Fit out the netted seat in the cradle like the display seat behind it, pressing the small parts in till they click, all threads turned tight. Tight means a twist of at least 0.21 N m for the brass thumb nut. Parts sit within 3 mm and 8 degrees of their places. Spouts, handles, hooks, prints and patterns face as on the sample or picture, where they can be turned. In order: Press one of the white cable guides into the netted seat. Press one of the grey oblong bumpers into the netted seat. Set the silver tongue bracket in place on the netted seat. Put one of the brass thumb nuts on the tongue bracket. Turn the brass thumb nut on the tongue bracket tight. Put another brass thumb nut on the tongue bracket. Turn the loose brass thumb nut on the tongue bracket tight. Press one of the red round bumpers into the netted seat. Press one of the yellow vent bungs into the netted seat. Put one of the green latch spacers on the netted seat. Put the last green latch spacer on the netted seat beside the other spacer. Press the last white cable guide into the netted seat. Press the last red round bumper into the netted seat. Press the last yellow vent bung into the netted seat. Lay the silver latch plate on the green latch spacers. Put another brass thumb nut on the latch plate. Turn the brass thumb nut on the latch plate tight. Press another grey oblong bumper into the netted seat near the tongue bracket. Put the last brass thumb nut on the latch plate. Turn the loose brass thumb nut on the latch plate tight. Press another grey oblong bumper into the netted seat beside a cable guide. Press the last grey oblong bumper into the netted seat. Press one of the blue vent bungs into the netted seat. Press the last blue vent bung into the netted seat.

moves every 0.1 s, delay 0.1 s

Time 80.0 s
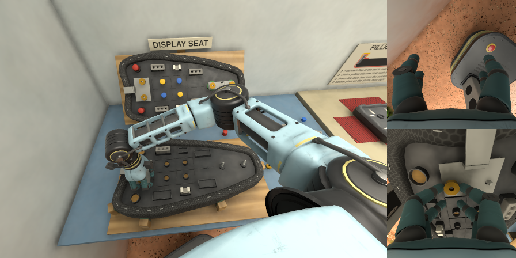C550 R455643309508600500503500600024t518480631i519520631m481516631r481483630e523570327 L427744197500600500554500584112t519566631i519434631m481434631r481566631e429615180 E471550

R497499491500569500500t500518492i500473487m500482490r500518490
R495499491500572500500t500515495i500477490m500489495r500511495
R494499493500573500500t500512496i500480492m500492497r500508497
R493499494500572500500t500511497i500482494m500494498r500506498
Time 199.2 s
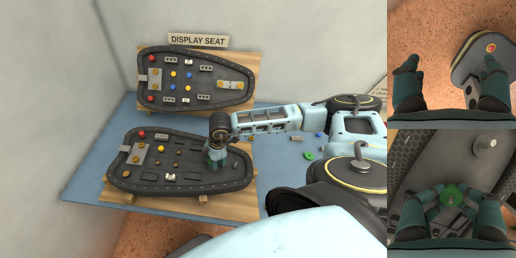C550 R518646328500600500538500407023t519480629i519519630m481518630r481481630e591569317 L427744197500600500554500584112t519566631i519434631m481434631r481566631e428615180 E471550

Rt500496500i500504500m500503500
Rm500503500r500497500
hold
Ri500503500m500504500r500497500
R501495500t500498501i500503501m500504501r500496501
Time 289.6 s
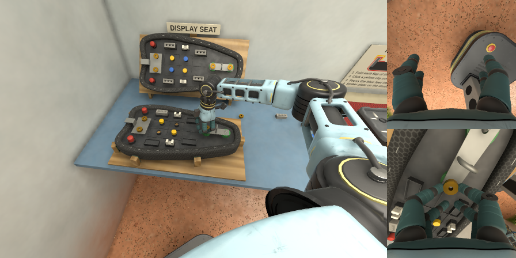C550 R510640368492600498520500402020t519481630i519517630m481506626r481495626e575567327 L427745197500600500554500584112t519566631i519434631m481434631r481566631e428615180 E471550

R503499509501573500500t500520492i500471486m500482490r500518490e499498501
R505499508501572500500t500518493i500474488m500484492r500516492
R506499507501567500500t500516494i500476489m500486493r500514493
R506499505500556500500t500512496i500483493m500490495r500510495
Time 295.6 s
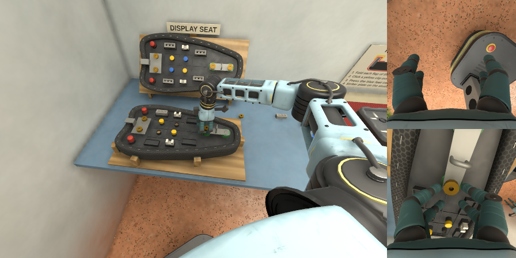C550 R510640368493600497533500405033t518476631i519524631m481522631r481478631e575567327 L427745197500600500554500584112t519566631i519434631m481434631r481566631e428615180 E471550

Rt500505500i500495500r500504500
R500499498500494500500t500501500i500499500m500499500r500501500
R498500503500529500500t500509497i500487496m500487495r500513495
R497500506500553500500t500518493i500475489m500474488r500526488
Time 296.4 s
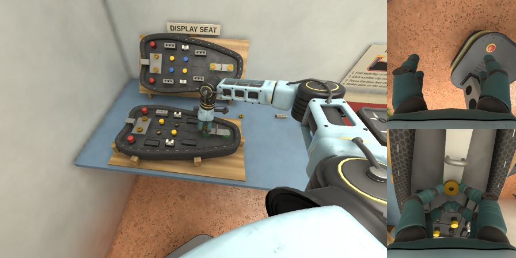C550 R510640370492600501480500402020t518482630i519518630m481505626r481495626e575567327 L427745197500600500554500584112t519566631i519434631m481434631r481566631e428615180 E471550

R505499508501570500500t501514495i500478491m500490496r500510496e501497500
R506499506501565500500t500513495i500480492m500492496r500508496e499499501
R505499503500541500500t500507498i500490497m500496498r500504498e499498501
R501499499500505500500t499500500i500500499m500500499r500500499
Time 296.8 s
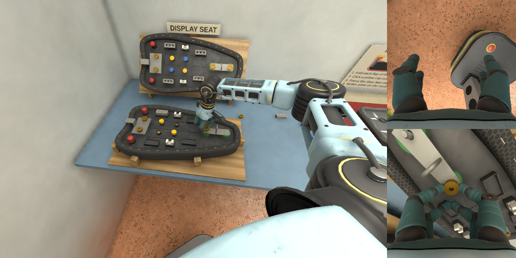C550 R511640373495600506424500435020t518482630i519518630m481506627r481494627e575567327 L427745197500600500554500584112t519566631i519434631m481434631r481566631e428615180 E471550

R497499496500471500500t500498500i500502500m500502500r500498500
R495499493500447500500t500496500i500503500m500504500r500496500
R495499491500435500500t500494500i500505500m500511502r500490502
R496499489500430501500t500494500i500507500m500513503r500487503
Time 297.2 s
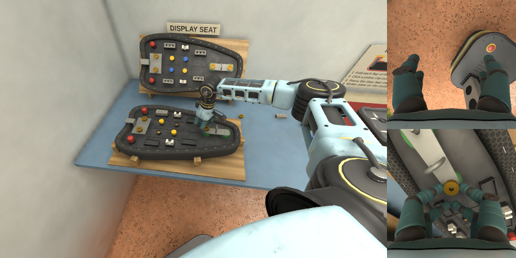C550 R510640371493600504455500411029t518477631i519522631m481510628r481489627e575567327 L427745197500600500554500584112t519566631i519434631m481434631r481566631e428615180 E471550

R499499489500428501500t500498500i500504500m500513503r500488503
R501499489500428501500i500501500m500509502r500491502
R503500489500431500500t500504500i500496500m500499501r500501501
R504500490500436500500m500497501r500503501
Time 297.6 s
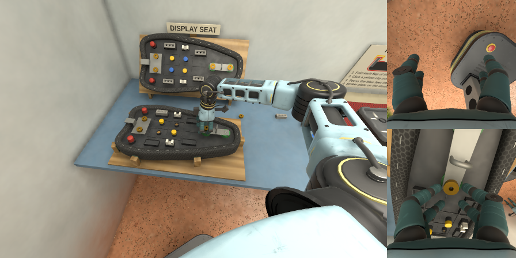C550 R510640368492600497533500405033t518476631i519525631m481522630r481478630e575567327 L427745197500600500554500584112t519566631i519434631m481434631r481566631e428615180 E471550

R503500494500459500500t500504501i500496501
R500499499500494500500t500504500i500496500e499497501
R498499503500529500500t500504500i500496500m500499500
R497499506500553500500t500503499i500495499m500494499r500506499
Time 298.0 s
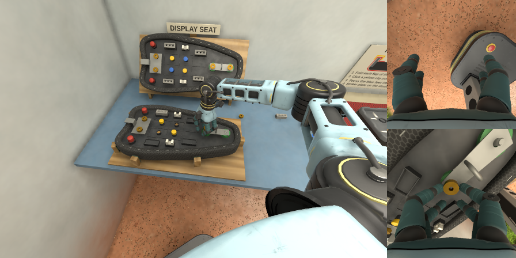C550 R510640367493600495552500415025t518480631i519521631m481518631r481482631e575566327 L427745197500600500554500584112t519566631i519434631m481434631r481566631e428615180 E471550

R498499508500565500500t501510496i500484494m500483493r500517493
R500499509500570500500t501517492i500474488m500474487r500526487
R502499509501572500500
R504499509501573500500t500515495i500478491m500488495r500512495
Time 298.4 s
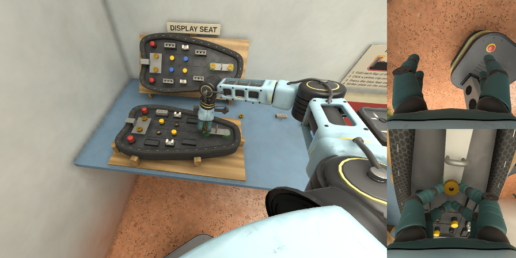C550 R510640370492600501480500402021t519482630i519518630m481506626r481495626e575567326 L427744197500600500554500584112t519566631i519434631m481434631r481566631e428615180 E471550

R505499508501570500500t500514496i500479492m500490496r500510496
R506499506500564500500t500513496i500480492e498499501
R504499503500541500500t500507498i500489497m500495498r500505498e499496501
R501499499500505500500t500500499i500500499m500500499r500500499e499497501
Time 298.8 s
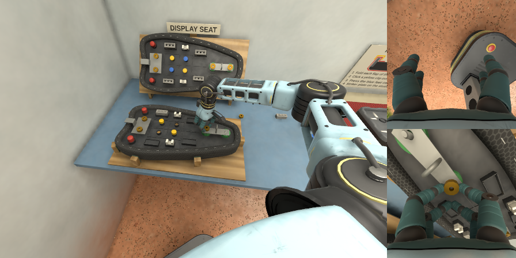C550 R511640373495600507421500438021t519482630i519519631m481506627r481494627e575567327 L427745197500600500554500584112t519566631i519434631m481434631r481566631e428615180 E471550

R497499495500471500500t500498499i500502499m500502499r500498499
R495499492500447500500t500496500i500504500m500504500r500496500
R495499491500435500500t500496500i500504500m500504500r500496500
R496499490500430500500
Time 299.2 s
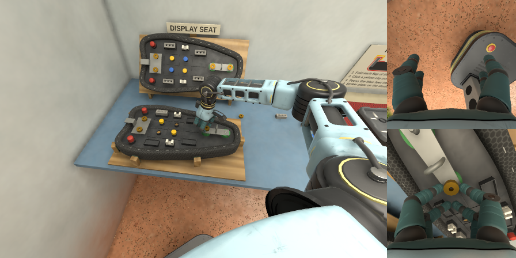C550 R510640372493600504447500415027t519478630i519522630m481509627r481491627e575566327 L427745197500600500554500584112t519566631i519434631m481434631r481566631e428615180 E471550

R499499489500428500500t500499500m500509502r500490502
R501499489500428500500m500511503r500489503
R503499489500431500500t500503501i500497501m500506504r500494504
R504499490500436500500
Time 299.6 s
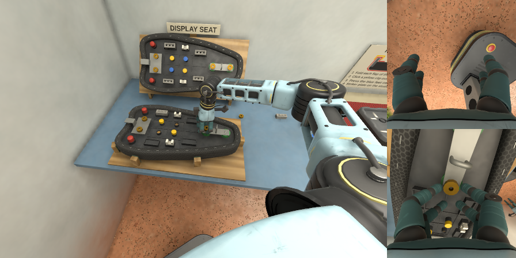C550 R510640368492600498524500403031t519477630i519524630m481518629r481482629e575567327 L427745197500600500554500584112t519566631i519434631m481434631r481566631e428615180 E471550

R503500494500459501500t500503500i500496500
R500500499500494501500t500501500i500499500
R498500503500529500500t500507497i500489496m500488495r500512495e499497501
R497499506500553500500t500516494i500476490m500475488r500525488
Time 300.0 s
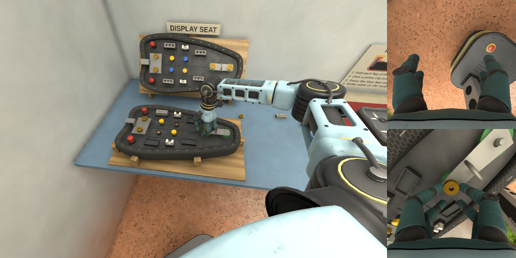C550 R510640367493600495557500418026t519479631i519521631m481518631r481482631e575567327 L427745197500600500554500584112t519566631i519434631m481434631r481566631e428615180 E471550

R498499508500565500500t500524489i500465481m500466480r500533480
R499499509500570500500t500522490i500467482m500476485r500523485
R501499509500572500500t500521491i500469484m500481489r500519489
R504498509500573500500t500519493i500472486m500484491r500517491
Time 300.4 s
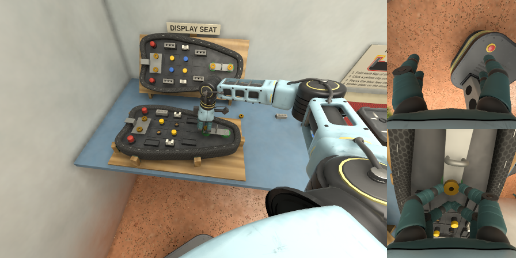C550 R510640370492600501480500402020t519482630i519518630m481505626r481495626e575566327 L427745197500600500554500584112t519566631i519434631m481434631r481566631e428615180 E471550

R505498508500570500500t500517494i500474488m500485492r500515492
R506498506500564500500t500516494i500475489m500487493r500513493
Rt500508498i500487496m500493497r500507497
R501499499501505500500t500500499i500499500m500499500r500500499
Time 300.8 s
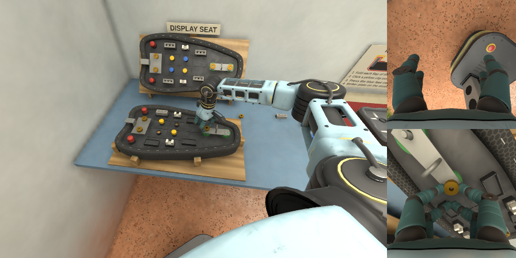C550 R511640373494600506421499438021t518482630i519519631m481506627r481494627e575567326 L427745197500600500554500584112t519566631i519434631m481434631r481566631e428615180 E471550

R497499495501471500500t500498500i500502500m500502500r500498500
R495499493500447500500t500496500i500503500m500504500r500496500e499496501
R495499491500435500500t500496500i500504500m500504500r500496500
R496499490500430500500i500503500r500497500
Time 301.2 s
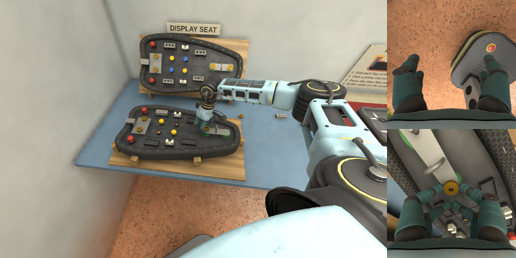C550 R510640371492600504455500411028t518478630i519522631m481509627r481491627e575566327 L427745197500600500554500584112t519566631i519434631m481434631r481566631e428615180 E471550

R498499489500428500500t500499500m500510502r500490502
R501499488500428500500t500500501i500501500m500512503r500489503
R503500489500431500500t500503501i500495500m500506503r500494503
R504500490500436500500i500495500
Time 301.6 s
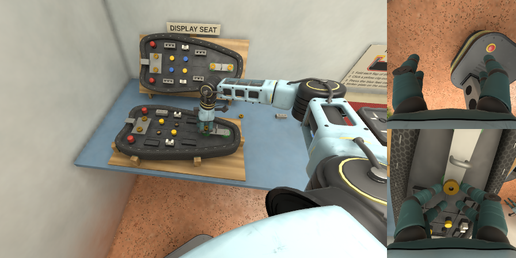C550 R510640368492600497533500406030t518477631i519523631m481519630r481481630e575566327 L427745197500600500554500584112t519566631i519434631m481434631r481566631e428615180 E471550

R503500494500459500500t500504500
R500499499500494500500t500507498i500490497m500491497r500508498
R498499503500529500500t500521491i500469484m500470484r500530485
R497499506500553500500t500532482i500455467m500457468r500543469e499498501
